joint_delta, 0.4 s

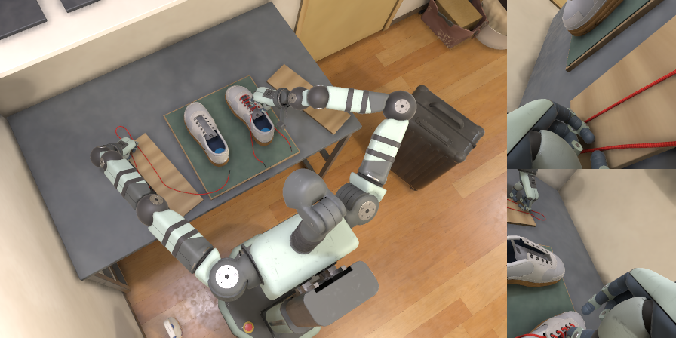R joints 137 50 53 118 40 3 -50, 520 -157 973, 15 8 -99, 86 48 17, 9, tips 13 24 105, 13 54 105, 5 37 63, -8 34 56. L joints 86 22 53 22 28 -55 -110, 663 277 766, 0 2 -100, -53 84 1, 4, tips 14 -27 89, 15 -52 90, 5 -37 59, -8 -34 53. Torso joints 638. Base. Camera -30 280 2260, 27 -23 -94, -51 -86 6

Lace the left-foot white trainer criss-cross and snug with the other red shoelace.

R500499500499500499501501t500499500i500501500m499500500r500499499 L496498496497498498502496t500496501i500503502m500500504r500500503 B500500500
